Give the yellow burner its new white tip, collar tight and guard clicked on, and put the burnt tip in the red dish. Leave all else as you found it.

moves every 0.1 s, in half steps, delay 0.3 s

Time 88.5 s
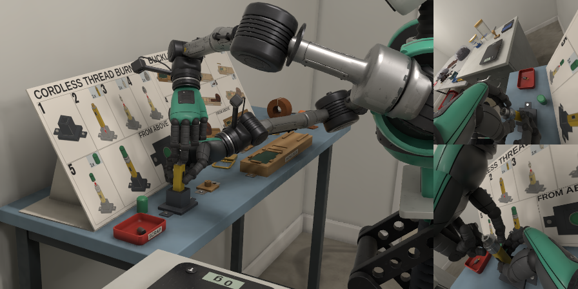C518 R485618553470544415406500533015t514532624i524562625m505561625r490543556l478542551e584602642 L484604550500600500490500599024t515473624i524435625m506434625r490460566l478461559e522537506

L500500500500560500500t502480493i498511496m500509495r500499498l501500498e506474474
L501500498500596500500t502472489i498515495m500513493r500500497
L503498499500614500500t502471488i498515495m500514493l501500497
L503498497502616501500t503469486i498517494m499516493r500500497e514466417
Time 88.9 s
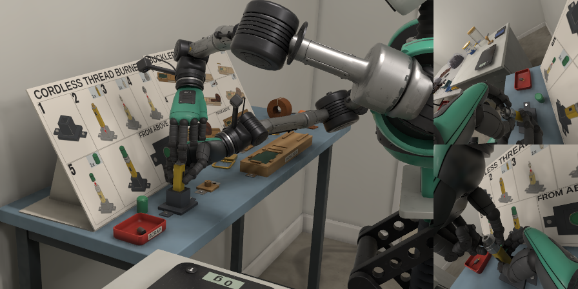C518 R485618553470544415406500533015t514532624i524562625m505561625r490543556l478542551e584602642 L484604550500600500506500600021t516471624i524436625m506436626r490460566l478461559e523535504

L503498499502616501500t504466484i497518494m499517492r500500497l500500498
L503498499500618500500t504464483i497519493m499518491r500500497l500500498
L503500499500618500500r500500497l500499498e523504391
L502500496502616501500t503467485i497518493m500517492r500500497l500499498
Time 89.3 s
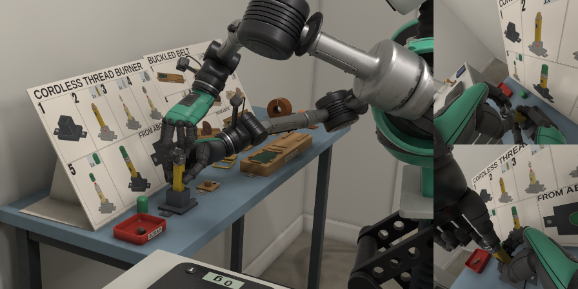C518 R485618553470544415406500533015t514532624i524562625m505561625r490543556l478542551e584602642 L484604550500600500576500565017t516469624i524437625m505437625r490460562l479461556e524529491

L503498497503614499500t502470487i497517494m501515493l500499498
L502498496503612499500t502473489i497515495m501514494r500499498l500499498e529532412
L501500498502602501500t502474489i497514495m501513494l500499498
L500498500502588501500t502475490
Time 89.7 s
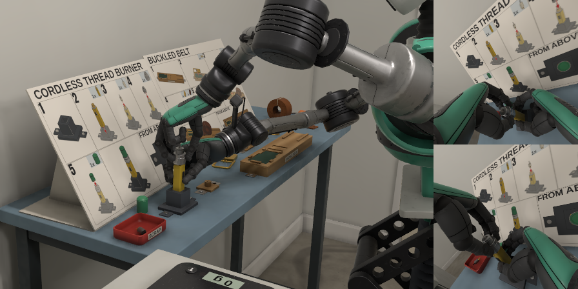C518 R485618553470544415406500533015t514532624i524562625m505561625r490543556l478542551e584602642 L484605550500600499599500487017t516469624i524437625m505437625r491460559l479460553e529529470

L498498499503580499500t501476490r499499499
L498498499501580498500t501476491i498514495m500512495e492560482
Re502500501 L498498499501582498500e485582490
L498498499501586498500t498473489i497515495m500512495r500499499e479590504
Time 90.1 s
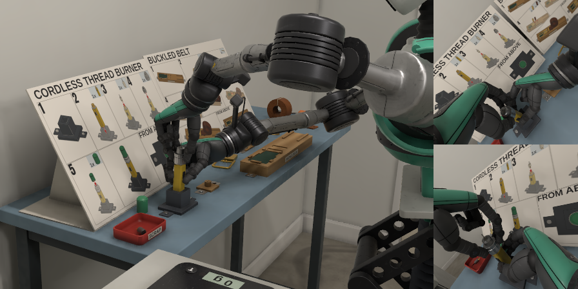C518 R485618553470544415406500533015t514532624i524561625m505561625r490543556l478542551e584602642 L484605550499600499568500426018t517469624i524436625m506437625r491459557l478459551e533535457

L501498498502596501500
L503498499502600501500t495472488i497517494r500498499
L502498501502568501500t493471487m500513494
L502498501500530500500t491471487i498518493
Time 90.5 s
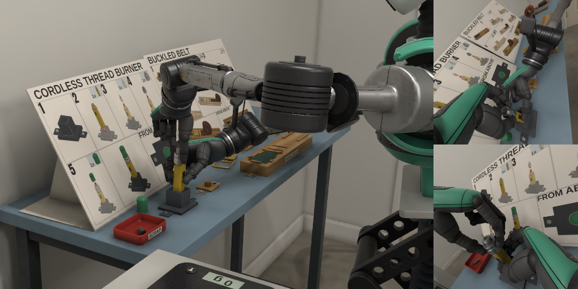C518 R485618553470544415406500534015t514532624i524561625m505561625r490543556l478542551e585602642 L484605549500600499515499401018t521470624i523436625m506438624r490458556l478459551e531549455

Lt490471487m500511494
hold
Lt496479492i499514495m500509496
L504498500498502499500t497493498i500505499m500503499
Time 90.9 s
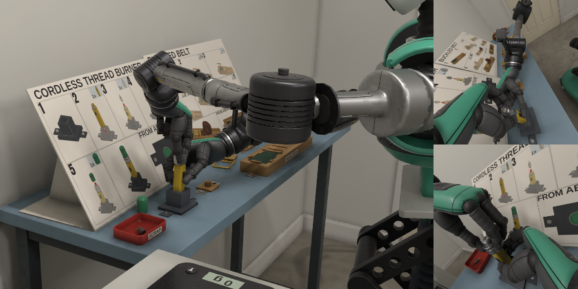C518 R485618553470544415406500533015t514531624i524561625m505561625r490543556l478542551e584602642 L484605550500600500476500403017t523469623i523435625m506439624r490457556l478459551e526555461

L504498500498504499500t500501500i500499500m500499500
Lt500501500
Lt500502500i500498500m500497500
L503494499499498502500t500502500i500498500m500497500
L501488498t498505500i500495500m501493500r500501501l500501501
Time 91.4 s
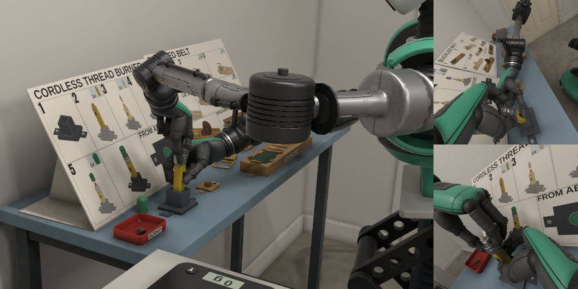C518 R485618553470544415406500533015t514531624i524561625m505561625r490543556l478542551e584602642 L484605550500600500475500403018t523470624i523434626m505439624r490457556l478459551e526555462

L501472498500498500500t495511501i500490500m501486500r500501502l500501504
L496460498t494512501i500490500r500502506l500501503
L483454493t494508501r500501504l501501506
L468458487t496504500r500503504
